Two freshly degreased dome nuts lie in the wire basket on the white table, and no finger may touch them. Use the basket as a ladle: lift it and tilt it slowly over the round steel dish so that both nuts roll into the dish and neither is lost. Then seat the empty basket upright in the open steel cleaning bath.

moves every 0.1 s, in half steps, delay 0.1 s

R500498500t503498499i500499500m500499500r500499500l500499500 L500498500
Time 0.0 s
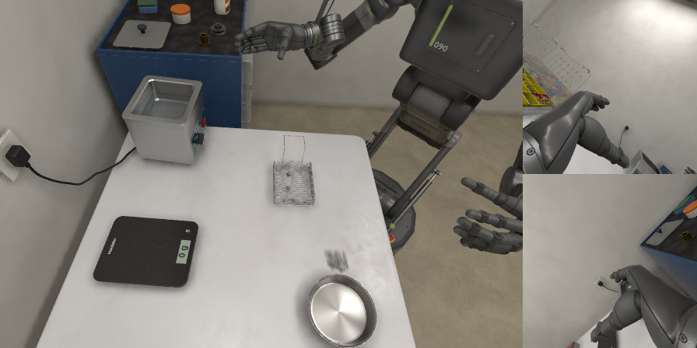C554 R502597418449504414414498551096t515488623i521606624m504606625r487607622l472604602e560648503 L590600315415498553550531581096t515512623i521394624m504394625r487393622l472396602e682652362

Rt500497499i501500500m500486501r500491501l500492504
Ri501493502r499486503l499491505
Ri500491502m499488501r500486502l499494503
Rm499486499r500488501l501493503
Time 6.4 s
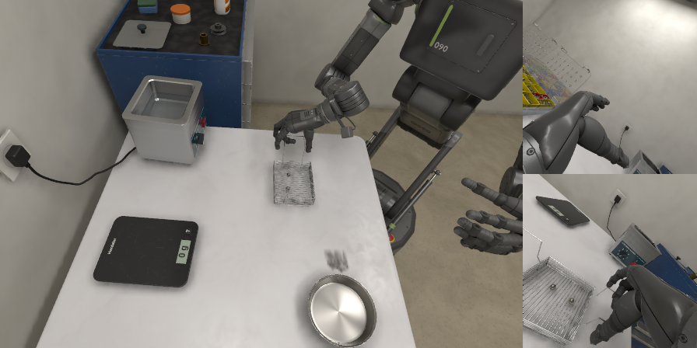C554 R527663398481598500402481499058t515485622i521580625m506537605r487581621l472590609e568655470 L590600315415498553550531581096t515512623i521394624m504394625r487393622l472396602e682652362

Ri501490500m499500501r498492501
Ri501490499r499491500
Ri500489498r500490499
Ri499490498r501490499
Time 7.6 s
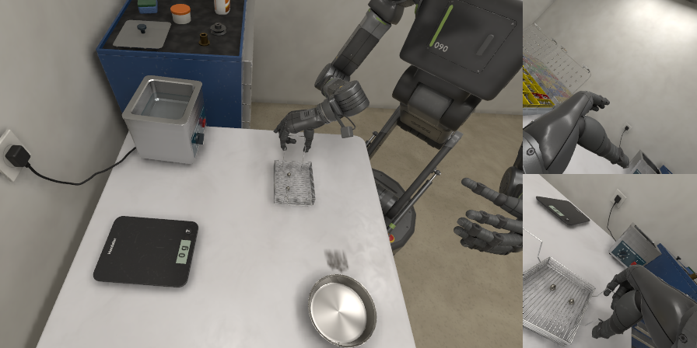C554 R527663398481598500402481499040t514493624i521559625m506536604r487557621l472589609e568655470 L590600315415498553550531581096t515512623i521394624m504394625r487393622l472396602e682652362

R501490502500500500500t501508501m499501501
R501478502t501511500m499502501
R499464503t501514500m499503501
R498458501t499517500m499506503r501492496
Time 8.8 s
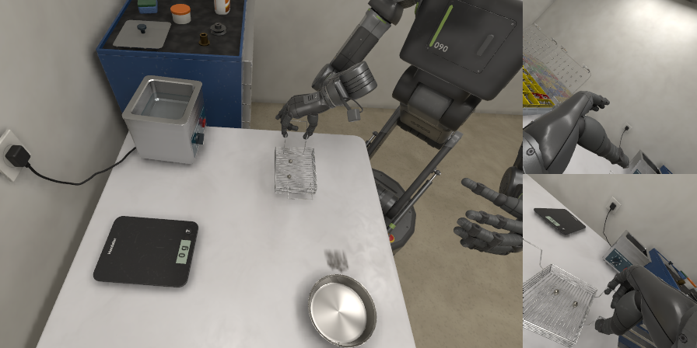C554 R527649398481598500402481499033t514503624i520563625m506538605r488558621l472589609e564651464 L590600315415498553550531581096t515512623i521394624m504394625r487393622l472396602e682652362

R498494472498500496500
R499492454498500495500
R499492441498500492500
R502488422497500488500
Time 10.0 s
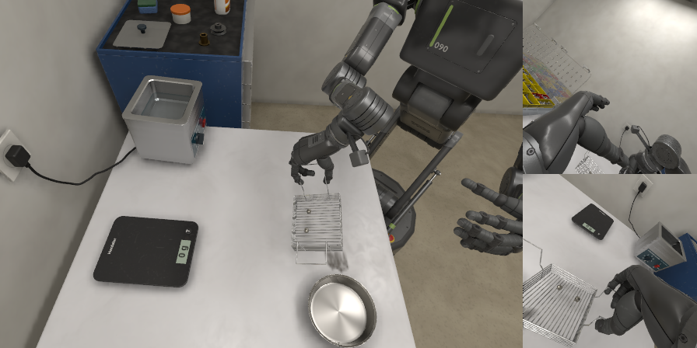C554 R535644353516598493402517514033t514503624i520563625m506538605r488558621l472589609e563626426 L590601315415498553550531581096t515512623i521394624m504394625r487393622l472396602e682652362

R532492450489522472500e501446464
R533494456488524473500e505456472
R532496459487524475500e509464476
R534500463487524475500e511472480
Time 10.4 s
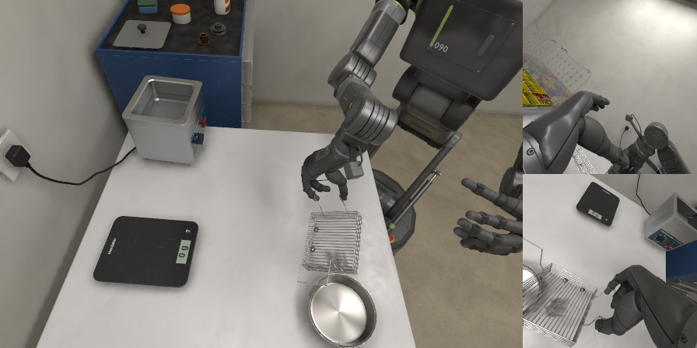C554 R543643342534592482411537528033t514503624i520563625m506538605r488558621l472589609e563614418 L590600315415498553550531581096t515512623i521394624m504394625r487393622l472396602e682652362

R535502462485524476500e510478482
R534502463485524476500e507480486
R532502464483524477500e505486491
R532504464483526477500e507490492
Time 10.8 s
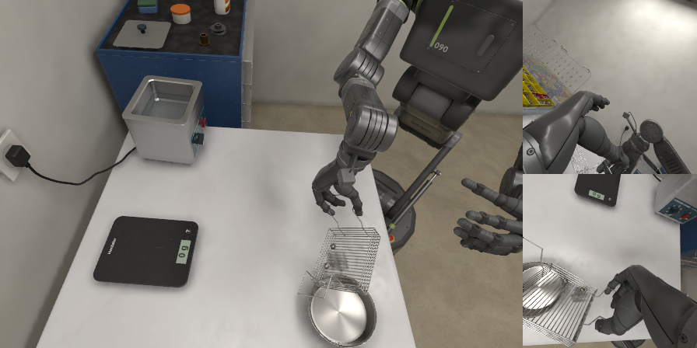C554 R551644333545583467425555538033t514503624i520563625m506538605r488558621l472589609e566609415 L590601315415498553550531581096t515512623i521394624m504394625r487393622l472396602e682652362

R530506464481526478500e505498496
R530508464479526479500e504506498
R528510465480526481500e503508501
R528510465480524481500e505510502
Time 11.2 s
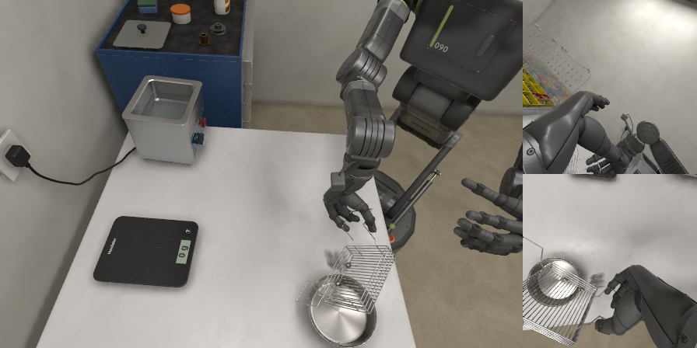C554 R558646324549570449443570543033t514503624i520563625m506538605r488558621l472589609e567608414 L590600315415498553550531581096t515512623i521394624m504394625r487393622l472396602e682652362

R526512466479524483500e503516503
R525514464477526484500e504520505
R523514463477526484500e503520507
R521514464475526485500e502522505
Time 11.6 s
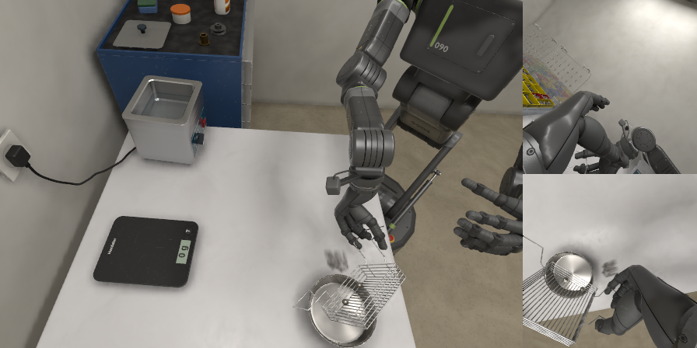C554 R563649315546556431461583541033t514503624i520563625m506538605r488558621l472589609e568611414 L590600315415498553550531581096t515512623i521394624m504394625r487393622l472396602e682652362

R519516465476526487500e505522506
R517516466477524488500e505520506
R515516469478522490500e505518506
R512514477481518493500e504516505
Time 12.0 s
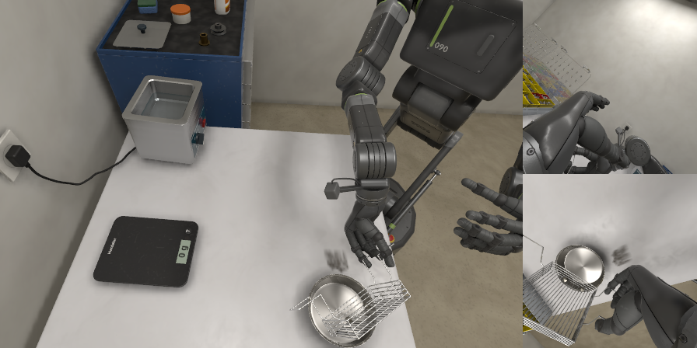C554 R567652307537540416476591533033t514503624i520563625m506538605r488558621l472589609e569615416 L590601315415498553550531581096t515512623i521394624m504394625r487393622l472396602e682652362

R508508483484514494500e506512504
R507508486488512497500e505510502
R504504489490510498500e504506500
R502502495493506499500e502502499
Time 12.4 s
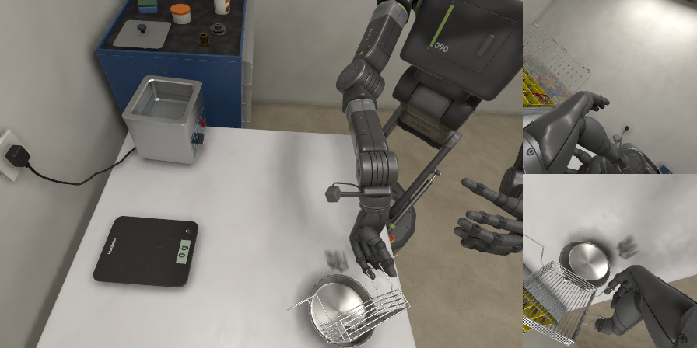C554 R569654302529530409483595526033t514503624i520563625m506538605r488558621l472589609e570618417 L590601315415498553550531581096t515512623i521394624m504394625r487393622l472396602e682652362

R500498500
hold
hold
hold
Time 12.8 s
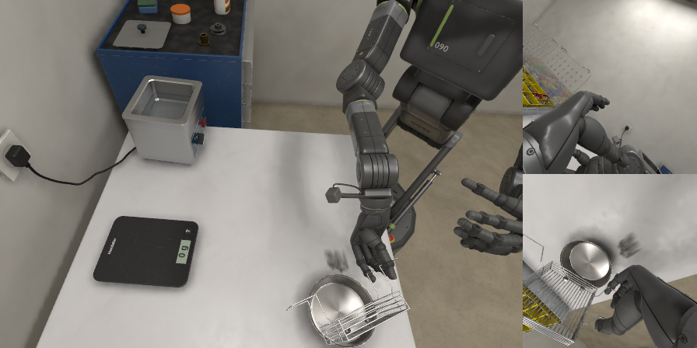C554 R569655301528528408484596524033t514503624i520563625m506538605r488558621l472589609e570618417 L590601315415498553550531581096t515512623i521394624m504394625r487393622l472396602e682652362

hold
R500498504496500500500
R499500507490500498500e488514512
R497502508484498494500
R497502508481498491500e478520523
R499506507477498488500e477520526
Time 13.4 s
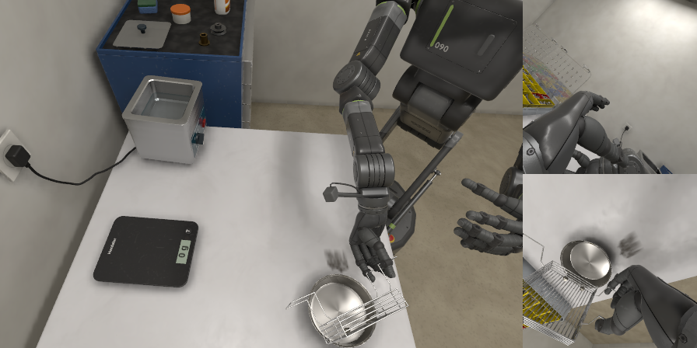C554 R568655302529522407486597519033t514503624i520563625m506538605r488558621l472589609e568621420 L590601315415498553550531581096t515512623i521394624m504394625r487393622l472396602e682652362

R499506507477498488500
R497504508478498490500e483520525
R497500508478498490500e480514524
R498496510476498491500e482514524
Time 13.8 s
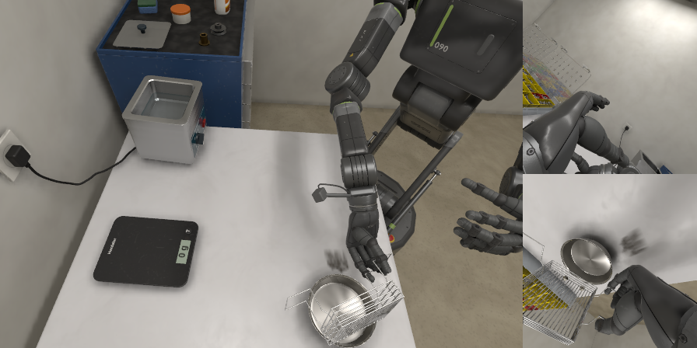C554 R568656303531506405495600504033t514503624i520563625m506538605r488558621l472589609e564625425 L590601315415498553550531581096t515512623i521394624m504394625r487393622l472396602e682652362

R498494510477498493500e488514521
R497494508479498492500e490514518
R497496508478498490500
R497494508478498490500e504520514
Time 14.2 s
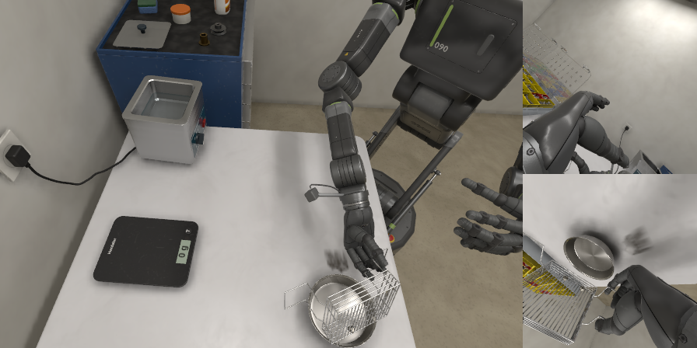C554 R567655304532489406501599489033t514503624i520563625m506538605r488558621l472589609e561628430 L590601315415498553550531581096t515512623i521394624m504394625r487393622l472396602e682652362

R499492507477498493500e505514511
R499494507477498493500e510514507
R498496505479500492500
R500496504479500492500e521518502
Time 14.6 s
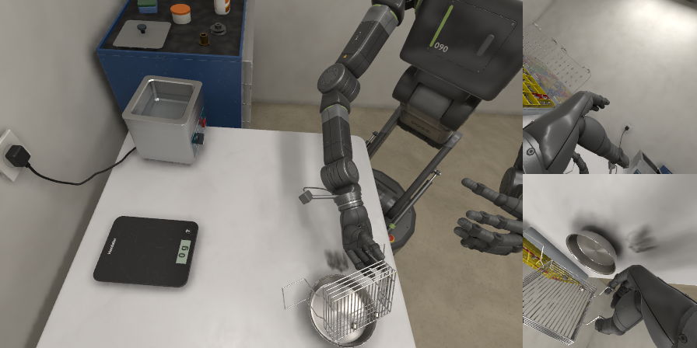C554 R567654305532472409509596474033t514503624i520563625m506538605r488558621l472589609e562632432 L590600315415498553550531581096t515512623i521394624m504394625r487393622l472396602e682652362

R502494504479500492500
R500496504484500494500
R500496504489500496500e512506497
hold
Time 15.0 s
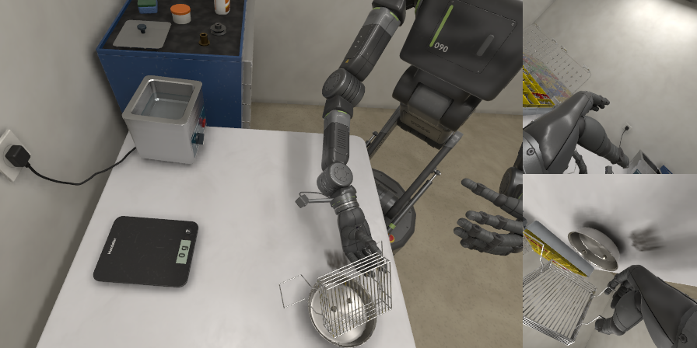C554 R566653305529459414514591462033t514503624i520563625m506538605r488558621l472589609e566635432 L590601315415498553550531581096t515512623i521394624m504394625r487393622l472396602e682652362

hold
R501496502498500501500
hold
hold
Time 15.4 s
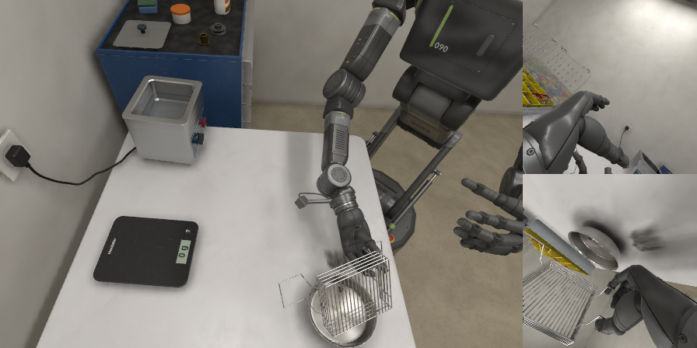C554 R566653305529457414515590460033t514503624i520563625m506538605r488558621l472589609e567635432 L590600315415498553550531581096t515512623i521394624m504394625r487393622l472396602e682652362

hold
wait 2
R502494504
hold
hold
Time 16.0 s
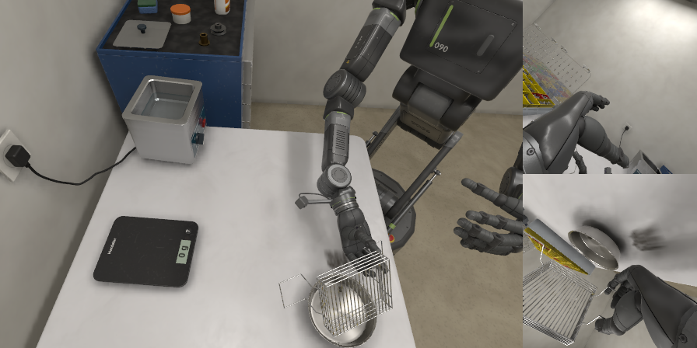C554 R567653305529457415515590460033t514503624i520563625m506538605r488558621l472589609e567635432 L590601315415498553550531581096t515512623i521394624m504394625r487393622l472396602e682652362

hold
R491486513503498503500
R482476524509496505500
R469460538517494508500
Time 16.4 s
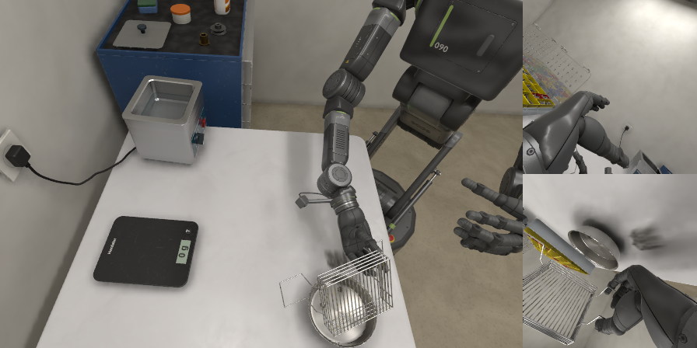C554 R566652306529458414515591461033t514503624i520563625m506538605r488558621l472589609e565635433 L591601315415498553550531581096t515512623i521394624m504394625r487393622l472396602e682652362

R462452552523490512500
R450442564529488515500
R445442571532486516500
R440438576532486518500e419410548
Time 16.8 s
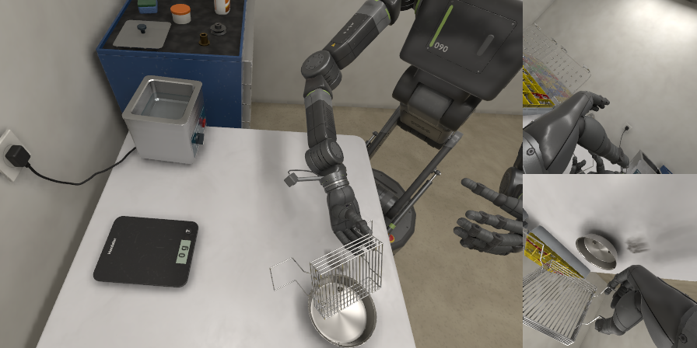C554 R559645315537474411510597476033t514503624i520563625m506538605r488558621l472589609e546625442 L590600315415498553550531581096t515512623i521394624m504394625r487393622l472396602e682652362

R441440578532486518500e434414543
R439440578531484519500e449420539
R437444579531484519500
R437444579530484522500
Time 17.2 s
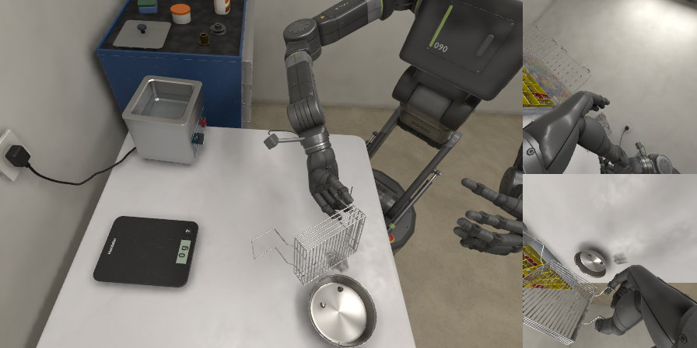C554 R546634331547501412498600500033t514503624i520563625m506538605r488558621l472589609e532608451 L590600315415498553550531581096t515512623i521394624m504394625r487393622l472396602e682652362

R435446580528482522500
R435450578528482522500
R433452579528482522500
R433454579526482523500e488440521
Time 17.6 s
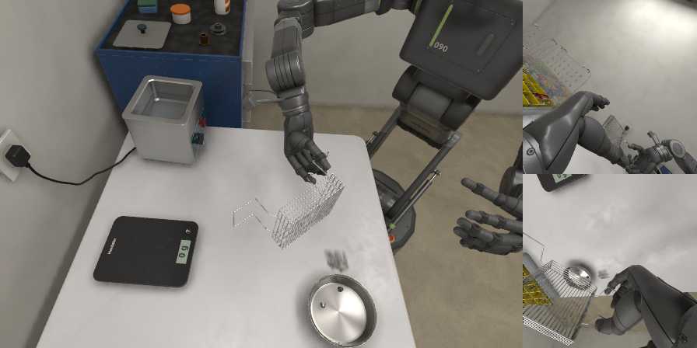C554 R533625347555527421481596520033t514503624i520563625m506538605r488558621l472589609e526594457 L590600315415498553550531581096t515512623i521394624m504394625r487393622l472396602e682652362

R432456582525482526500e489442520
R431460580525482526500e493448514
R431462580525482526500e496456511
R429464581523482527500e497458517
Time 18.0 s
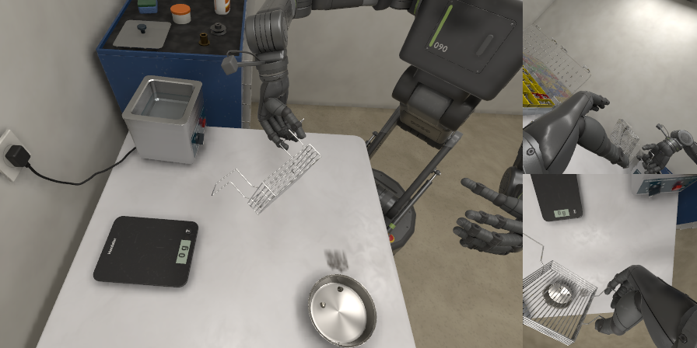C554 R518618364556551435461586534033t514503624i520563625m506538605r488558621l472589609e524583461 L590600315415498553550531581096t515512623i521394624m504394625r487393622l472396602e682652362

R425464581521482528500e498458519
R425468581521482528500e498462514
R426472578521482528500e500468520
R427476577520482528500 Le500500500
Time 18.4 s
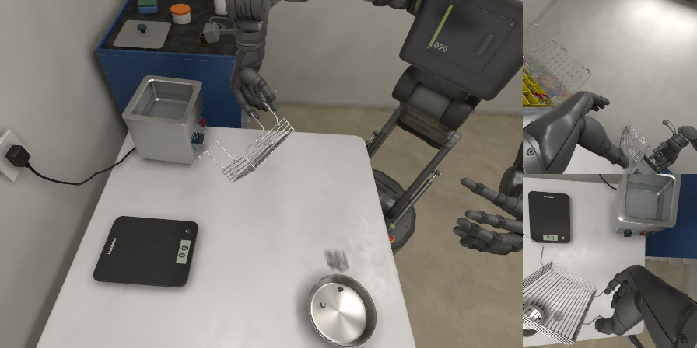C554 R502613380552571452442570540033t514503624i520563625m506538605r488558621l472589609e523575465 L590600315415498553550531581096t515512623i521394624m504394625r487393622l472396602e682652362

R426478578519482531500
R423474577517482532500
R423486577517482532500
R422486575515482533500
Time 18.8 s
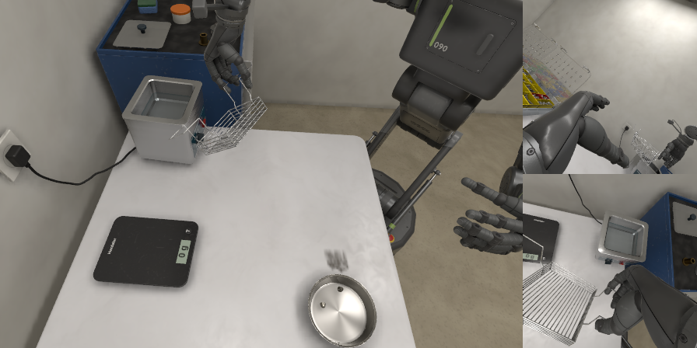C554 R485609397540586469423550540033t514503624i520563625m506538605r488558621l472590609e523569471 L590600315415498553550531581096t515512623i521394624m504394625r487393622l472396602e682652362

R423488572514482531500
R423490572512482532500
R423492572513482534500 L503498501
R425494572511482534500
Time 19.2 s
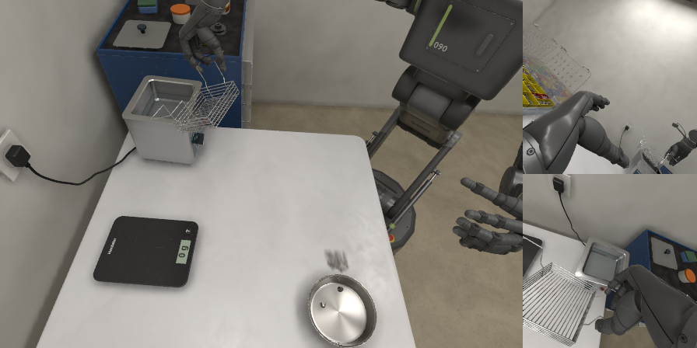C554 R467607412522596482409527533033t514503624i520563625m506538605r488558621l472589609e522568478 L590600315415498553550531581096t515512623i521394624m504394625r487393622l472396602e682652362

R425498567511482534500e501504546
R426504565509484533500e501508546
R428504564507484534500e503512549
R437508555506484532500
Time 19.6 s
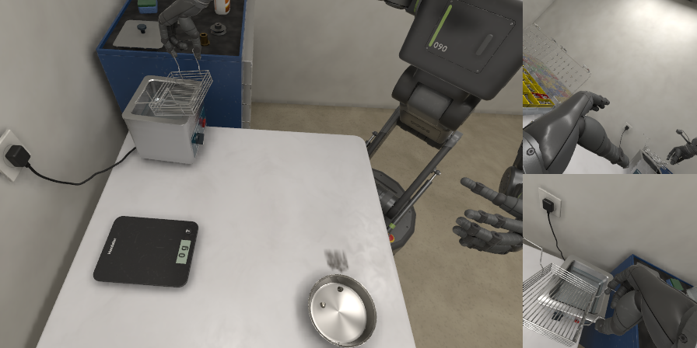C554 R450608426500600492402502522033t514503624i520563625m506538605r488558621l472590609e522570488 L590600315415498553550531581096t515512623i521394624m504394625r487393622l472396602e682652362

R450512545504486527500
R466510531503490521500
R480506518500494515500
R494502505
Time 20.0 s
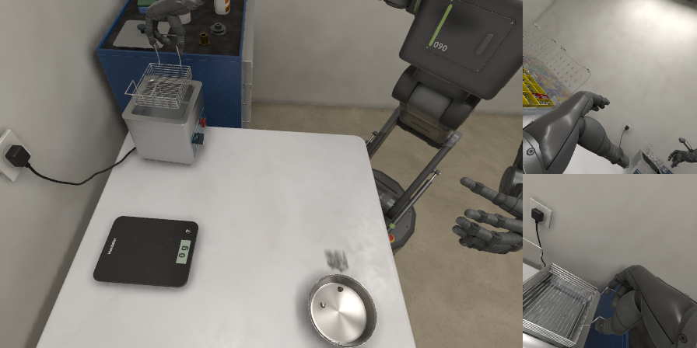C554 R437610436482598494402482511033t514503624i520563625m506538605r488558621l472590609e523573496 L590600315415498553550531581096t515512623i521394624m504394625r487393622l472396602e682652362

hold
hold
hold
hold
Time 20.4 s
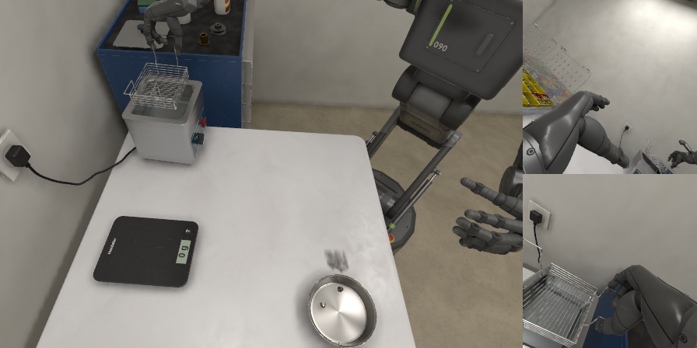C554 R436611437479598494403479510033t513503624i520563625m506538605r488558621l472590609e523574497 L590600315415498553550531581096t515512623i521394624m504394625r487393622l472396602e682652362

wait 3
R505506502498498501500
R505520506496498502500
R504532509496500502500
R505538506496500502500
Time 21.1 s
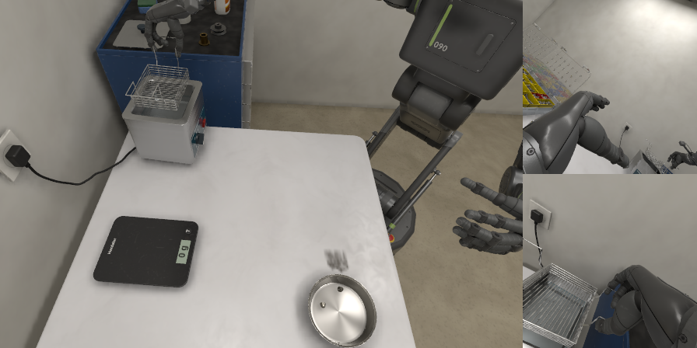C554 R436614437478597493403479510033t513503624i520563625m506538605r488558621l472590609e523575499 L590600315415498553550531581096t515512623i521394624m504394625r487393622l472396602e682652362

R503538503
R503536501
R504532498
R504532498
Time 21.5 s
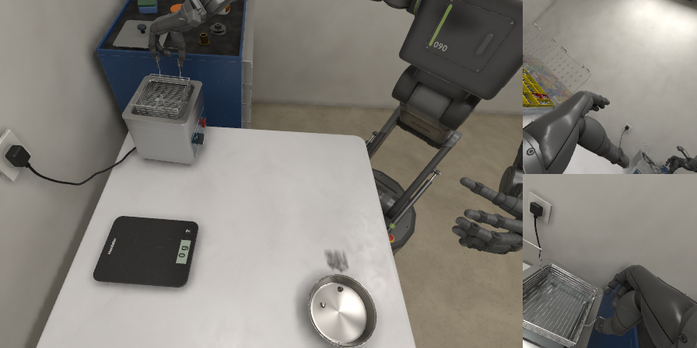C554 R436622438478597492403479510033t513503624i520563625m506538605r488558621l472590609e523578500 L590600315415498553550531581096t515512623i521394624m504394625r487393622l472396602e682652362

R504526498e499504498
R503520501e499500498
R503514501
R504514500
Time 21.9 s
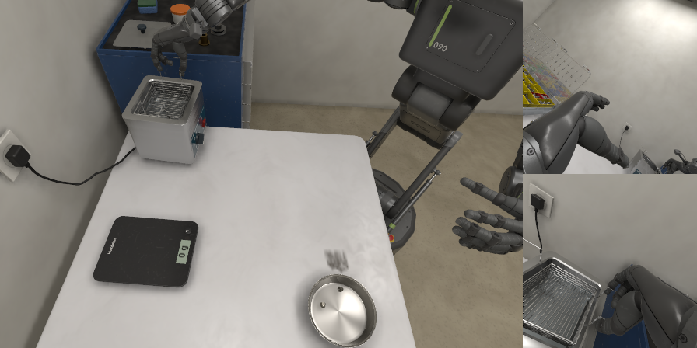C554 R436629438478597492403478510033t513503624i520563625m506538605r488558621l472590609e523580500 L590601315415498553550531581096t515512623i521394624m504394625r487393622l472396602e682652362

R504508500
hold
hold
Rt502493500i500502500m500496493r500507500
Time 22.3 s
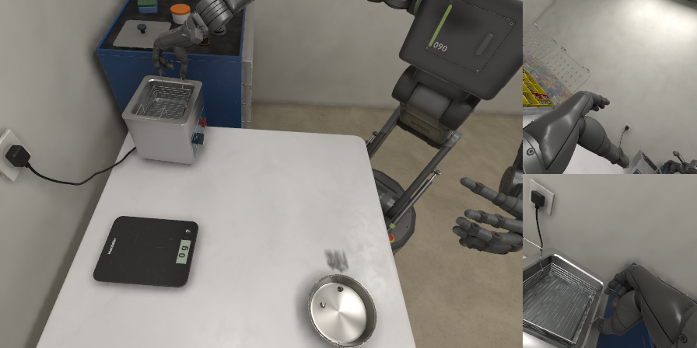C554 R436631438478597492403479510033t513503624i520563625m506538605r488558621l472590609e523580499 L590600315415498553550531581096t515512623i521394624m504394625r487393622l472396602e682652362

Rt504486499i500503500m500493491r501506499
R503496501t505484498i500503500r503506499
Rt503485497m500496496r502507499
Rt499498500i500499500r500509501
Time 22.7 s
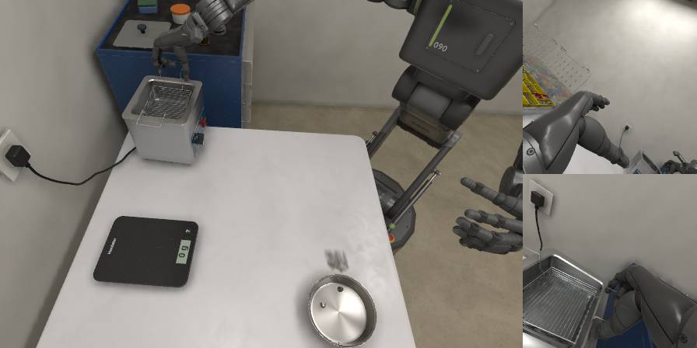C554 R436631438478597492403478510046t518488623i520566625m506532597r490565620l472590609e523580500 L590600315415498553550531581096t515512623i521394624m504394625r487393622l472396602e682652362

Rt497506501r498510501
Rt497509502i500498500r498511501
Rt498506501r499509500
Ri501498500
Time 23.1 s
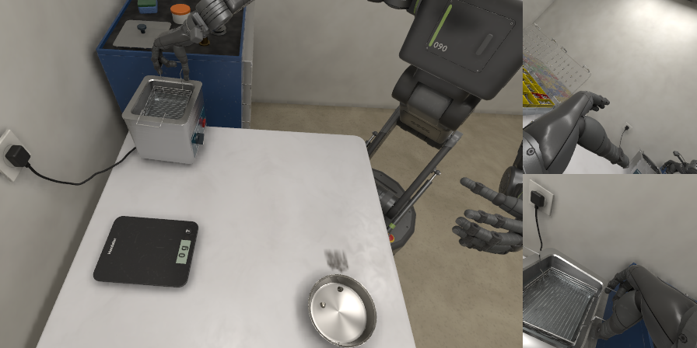C554 R436631438478597492403479510041t515492623i520565625m506531596r488577621l472590609e523580500 L590600315415498553550531581096t515512623i521394624m504394625r487393622l472396602e682652362

Ri501497500
Rt500501500
Ri500497499
Ri499497499
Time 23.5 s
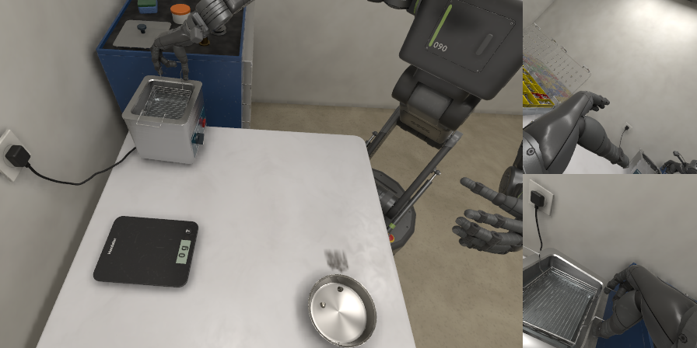C554 R436631438478597492403479510039t515494624i521564626m506531596r488581621l472590609e523580500 L590600315415498553550531581096t515512623i521394624m504394625r487393622l472396602e682652362

Ri499498499
R504496498i498500499
Ri499501499
Ri499502500
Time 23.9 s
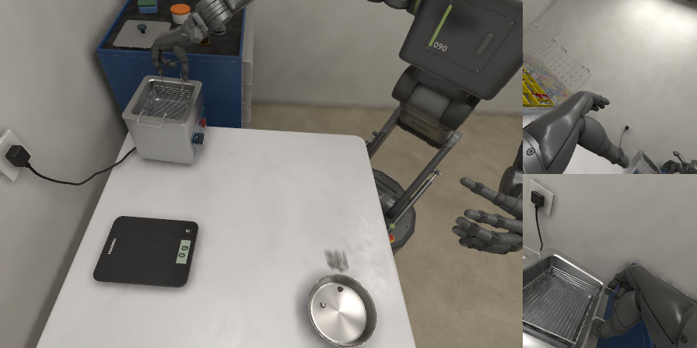C554 R436631438478597492403479510038t515494624i520564625m506531596r488581621l472590609e523580499 L590600315415498553550531581096t515512623i521394624m504394625r487393622l472396602e682652362

Ri501502501
Ri502502501
Ri503500501
R505496506i501499500
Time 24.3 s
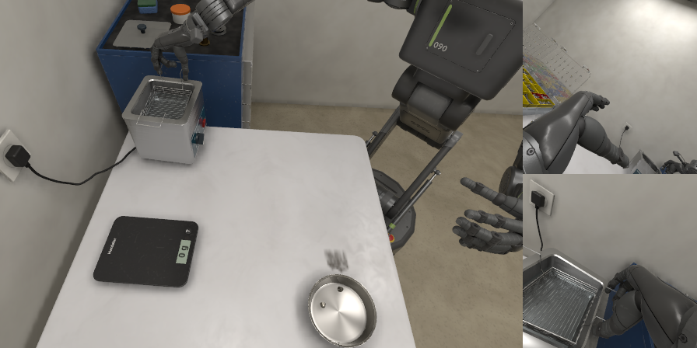C554 R436631438478597492403479510040t515494624i521566625m506531596r488581621l472590609e523580499 L590600315415498553550531581096t515512623i521394624m504394625r487393622l472396602e682652362

R505496515
R506496523i498497499
R508496527i498496499
R505496526
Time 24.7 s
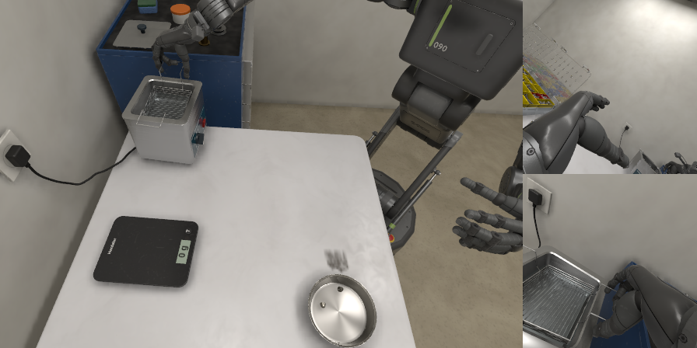C554 R437631441478597491403479510039t515494624i520565625m506531596r488581621l472590609e524581502 L590600315415498553550531581096t515512623i521394624m504394625r487393622l472396602e682652362

R505496520m499499498
R503502512
R504512505t499501500i501499500
R503522501t499502501i502500501
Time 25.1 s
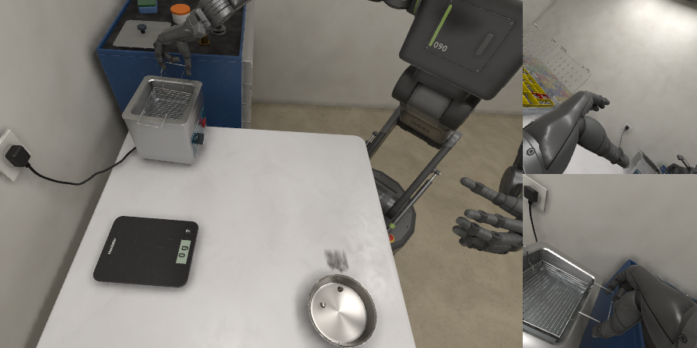C554 R437632445478597491403479510039t515493624i520564625m505530594r488581621l472590609e525581505 L590600315415498553550531581096t515512623i521394624m504394625r487393622l472396602e682652362

R503528501i503501501
R502528499t499503501
R504522498
R504516498
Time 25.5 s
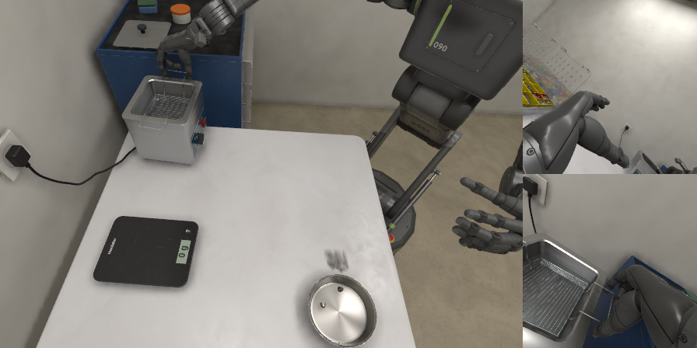C554 R437638445478597492403479510039t514494624i523566626m505530594r488581621l472590609e524583505 L590600315415498553550531581096t515512623i521394624m504394625r487393622l472396602e682652362

R504510498
R502506499
Rt501500499i497498498m500499499
Rt503502500i497497498m499498497
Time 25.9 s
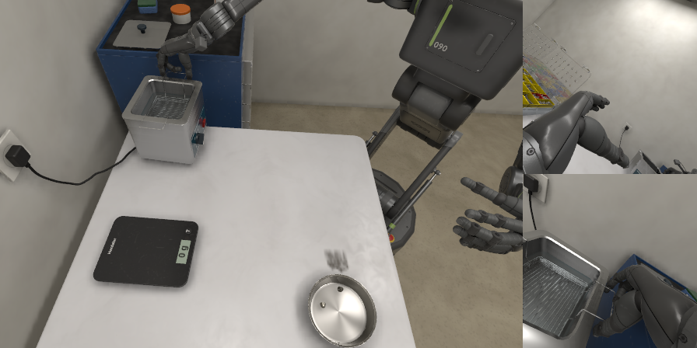C554 R437640445478597491403478510038t514495624i523566626m505530594r488581621l472590609e524584505 L590600315415498553550531581096t515512623i521394624m504394625r487393622l472396602e682652362

Rt504505500i497497498m499497495
R504500500t503506501i497497499m498497495
Rt501504500i498498500m498498495
Rt498499500i500499501m498498495
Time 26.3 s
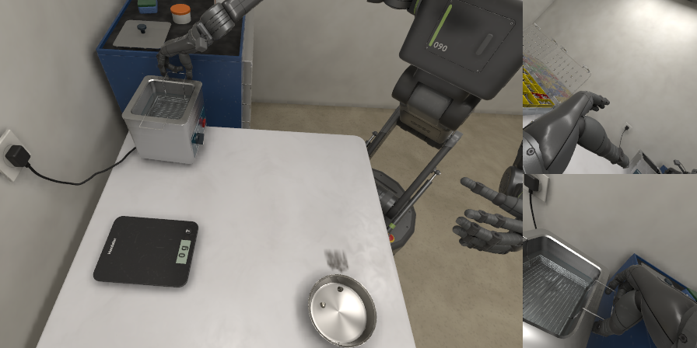C554 R437641445478597492403479510032t517498624i518564624m504526588r488581621l472590609e524584505 L590600315415498553550531581096t515512623i521394624m504394625r487393622l472396602e682652362

R502496499t502486498i499507500m502501497r499506501
Rt506486498i499508500m503502497
Rt507487497m502502498
Rt499489495i501511501m501501497
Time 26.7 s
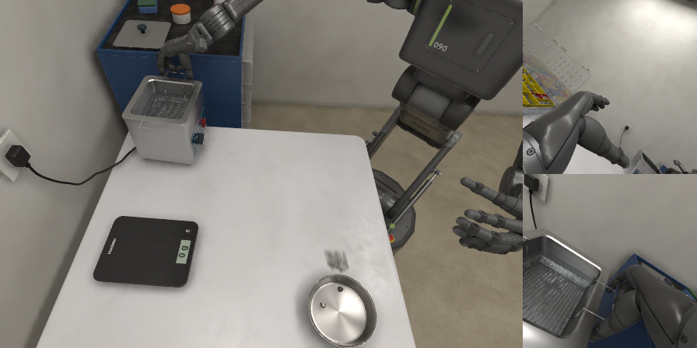C554 R437641445478597492403479510048t520486622i517571625m505527583r487586622l472590609e524584505 L590600315415498553550531581096t515512623i521394624m504394625r487393622l472396602e682652362

Rt495494498i502512501m500501496
Rt494499499i503512500m500501496
Ri502511499m500502496
Rt498502501m500502496
